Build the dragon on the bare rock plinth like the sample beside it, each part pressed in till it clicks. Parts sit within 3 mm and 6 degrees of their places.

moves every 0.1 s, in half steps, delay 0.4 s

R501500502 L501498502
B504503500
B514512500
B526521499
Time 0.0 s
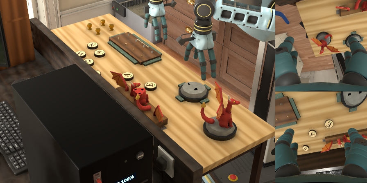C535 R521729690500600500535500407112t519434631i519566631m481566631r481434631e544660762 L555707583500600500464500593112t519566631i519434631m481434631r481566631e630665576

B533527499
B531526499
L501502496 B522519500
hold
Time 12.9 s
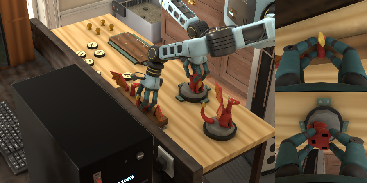C535 R563769660502600499443502582026t520481628i519524630m481524630r481476631e527690724 L508779623474592471466519592014t519515631i519485631m481483631r481517631e574692596

R502500501 Lt500465474i500547456m500548456r500451456
R502504501 Lt500466476r500452457
R502512501 Lm500548457
R502516501
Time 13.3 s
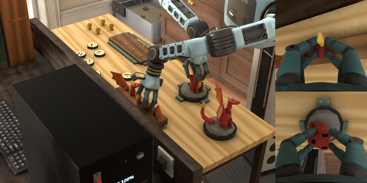C535 R563769660502600499443502582026t520481628i519524630m481524630r481476631e527690724 L508779623474592471465519592010t519513631i519487631m481485631r481515631e574692596

R502518501
R502522501
R502524501
L502494501
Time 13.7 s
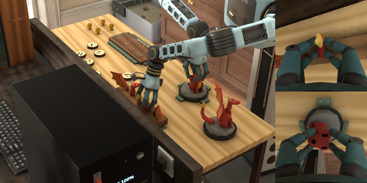C535 R563770660502600499443502582026t520481628i519524630m481524630r481476631e527690724 L508779623474592471465519592008t518511630i519488631m481486631r481514630e574692596

R502520501 L502488501
R502512501 L500476500
R502502501 L500466500
R502498501 L502460501
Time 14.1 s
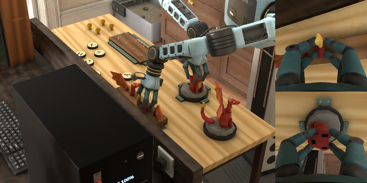C535 R563770660502600498443503582026t520481627i519524630m481524630r481476631e527690724 L508779623474592471465519592008t518511630i519488631m481486631r481514630e574692596

R502494499 L502464501
L502474499
hold
L502494501
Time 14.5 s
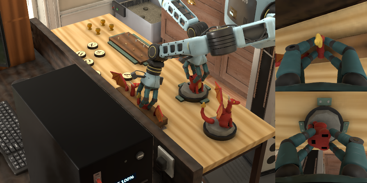C535 R563770660502600498443502582026t521481628i519524630m481523630r481475631e527690724 L508776623474592471465519592008t518511630i519488631m481486631r481514630e574690595

hold
hold
R502498501t499516494i500470487m500470487r500531487 Lt501468477i500546455
Rt500501500i500501500m500501500r500501500
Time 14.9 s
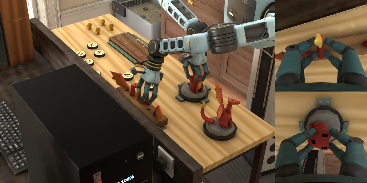C535 R563770660502600499443502582026t521481628i519524630m481523630r481475631e527690724 L508772623474592471465519592008t518511630i519488631m481486631r481514630e575687594

Rt500498500i500502500m500502500r500498500
R502500501t500496500i500504500m500504500r500496500 L502498501500502500500
Rt499490501i500508500m500508500r500491500 L502496501500512500500
R501496502t499486502i500509500m500510500r500491500 L502494501498526499500
R501478504t499485502i500506500m500507500 L501492502498544501500e509486482
R494456507500498500500t498501502i500494500m500494500r500507500e498470514 L503490505498556501500e513482477
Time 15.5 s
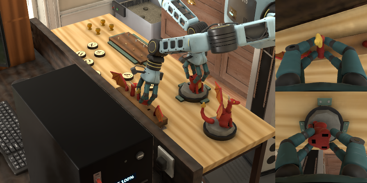C535 R563770660502600498443502582032t521479628i519527631m481526631r481473631e527690724 L508772623474592471465519592008t519511630i519488631m481486631r481514630e575687594

R471448521502494501500t498504501i500494500m500494500r500506500 L506488510498566501500
R446452539502488501500t499519497i500475494m500475494r500526494 L511488513498570501500
R414466561502484499500t500505500i500495500m500495500r500505500 L519490522498572501500
R393478578502478499500t500504501i500497501m500497501r500504501 L528492535498570501500
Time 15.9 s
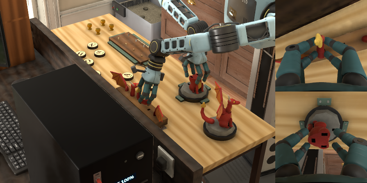C535 R563768661502600498444503582053t520465630i519534631m481534631r481465631e527690725 L508771623469592475481520596008t519511630i519488631m481486631r481514630e576686592

R380484589502474499500t500505499i500492499m500492499r500509498 L542492549498562501500
R373486589502470499500t500520493i500472488m500472488r500529487 L555494563498552501500
R367488581504460499500t500505499i500494499m500494499r500507498 L568498575498544501500t500468478m500548456
R361488567506448500500t500494502i500510503m500510503r500490503 L575500581499540502500e495488511
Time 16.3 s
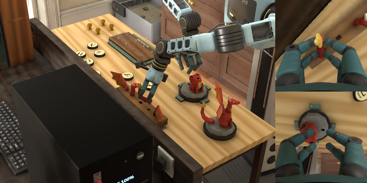C535 R553761667502600499438502578026t519477630i519519629m481520629r481480630e527684734 L509769626461591487520522596008t519511630i519488631m481486631r481514630e579683587

R360490542509430498500t500489504 L578500584500538500500e491492516
R365492516509414498500 L580500585500536500500e491492516
R379494487510404501500t500498501 L582500585500536500500e488496520
R396496465510400501500 L580500585499536502500
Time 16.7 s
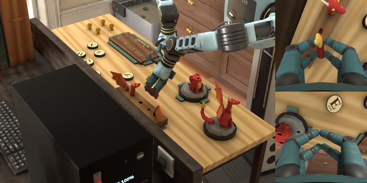C535 R532758681504600501424502565003t519487628i519506626m481508627r481493626e530683753 L518769637458591498547524585008t519511630i519488631m481486631r481514630e581681584

R411496448510398503500 L581500587499536502500
R422498437509398505500 L581502587499536502500
R428498432509398507500 L582502585500538500500
R433500429508398508500 L581504581500540500500
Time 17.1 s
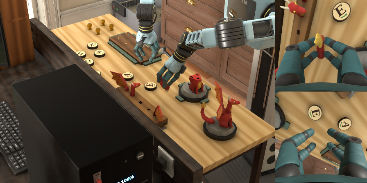C535 R510757684504600507403502523027t519478631i519521631m481522631r481479631e530683752 L531769652458590507564524573008t519511630i519488631m481486631r481514630e579679587

R436506430506402508500 L577508567500540500500
R444516434506412508500 L571514549499538502500
R458532449504432507500 L558518524499534502500t500468479i500546454
R473542463502452507500 L544520506502526501500
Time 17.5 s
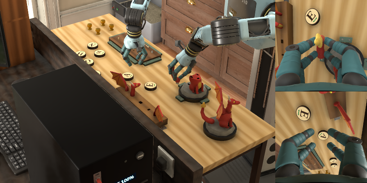C535 R496757674497599512406501466028t519478631i519522631m481522631r481479631e527684738 L544769666459590515578526557008t519511630i519488631m481486631r481514630e576680592

R488538478 L526514497502518501500
hold
R501508496499496502500
hold
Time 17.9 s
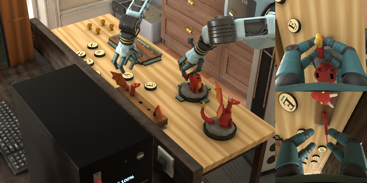C535 R486760665488599512432500427028t519478631i519522631m481522631r481479631e527687725 L555772674462590523588527540008t518511630i519488630m481486631r481514630e574682597

hold
hold
hold
hold
